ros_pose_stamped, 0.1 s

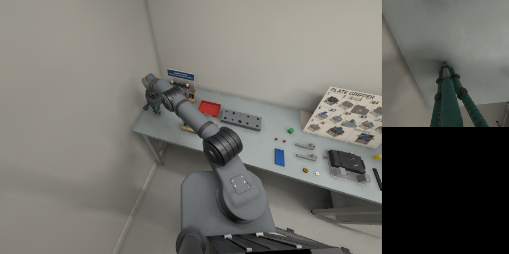R 662 373 17, 11 7 -99, 17 -98 -5, 16. Camera 10 166 825, 54 -2 -84, -5 -100 0
pose: {position: {x: 0.6616, y: 0.3733, z: 0.0167}, orientation: {x: -0.994, y: -0.086, z: -0.058, w: 0.031}}
gripper: {position: 0.0160}

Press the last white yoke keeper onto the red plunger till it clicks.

pose: {position: {x: 0.6615, y: 0.3733, z: 0.0169}, orientation: {x: -0.994, y: -0.086, z: -0.059, w: 0.032}}
gripper: {position: 0.0080}
